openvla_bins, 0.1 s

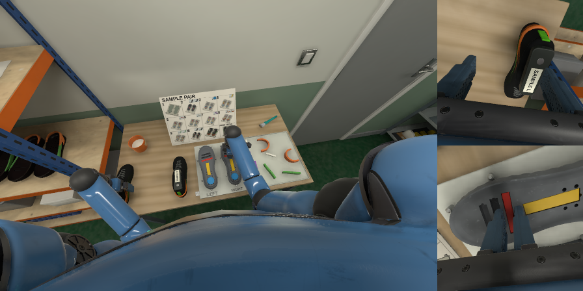R 65 55 898, 0 49 87, 6 87 -49, 15. L -450 206 700, -8 43 90, -98 13 -15, 94. Base. Head -10 60. Camera 852, 0 -50 -87

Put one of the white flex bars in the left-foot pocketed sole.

134 125 123 128 129 130 54 128 128 128 128 128 128 255 128 128 128 128 128
